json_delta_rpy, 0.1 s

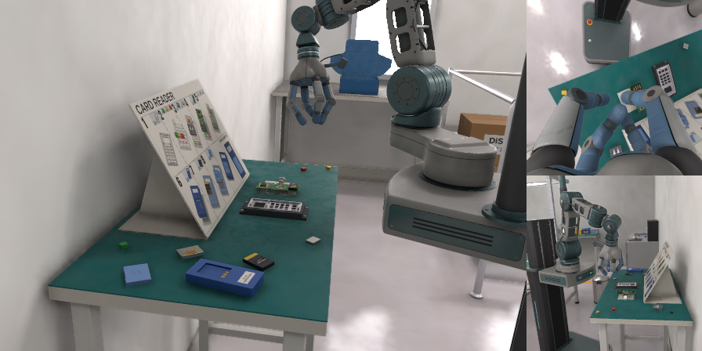R 462 -104 176, -24 22 -95, 68 74 0, 29, tips 0 -24 158, 29 0 158, 0 24 158, 14 0 137. Base. Camera -94 1029 429, 50 -81 -32, -84 -54 3

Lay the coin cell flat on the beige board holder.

{"arm": {"position": {"x": 7.4, "y": 10.4, "z": -19.8}, "rotation": {"roll": 2.9, "pitch": 2.3, "yaw": -8.3}, "ring": {"ring_x": 0.9, "ring_y": 0.0, "ring_z": -2.3}}}
